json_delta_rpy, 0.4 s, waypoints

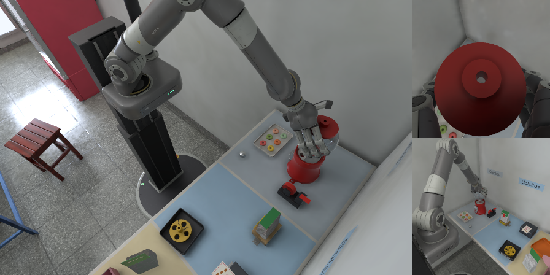R 692 359 255, 51 28 -82, 48 -87 0, 139, tips 0 -83 177, 30 73 179, 0 80 178, -30 74 179. Base. Camera 844 -280 1012, -49 37 -79, 70 71 -10

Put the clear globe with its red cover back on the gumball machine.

{"arm": {"position": {"x": -1.9, "y": -3.4, "z": -17.1}, "grip": 0.82, "thumb": {"thumb_x": 0.0, "thumb_y": 16.0, "thumb_z": 3.0}, "index": {"index_x": 0.0, "index_y": -6.8, "index_z": 0.8}, "middle": {"middle_x": 0.0, "middle_y": -13.2, "middle_z": 2.4}, "ring": {"ring_x": 0.0, "ring_y": -6.8, "ring_z": 1.1}}}
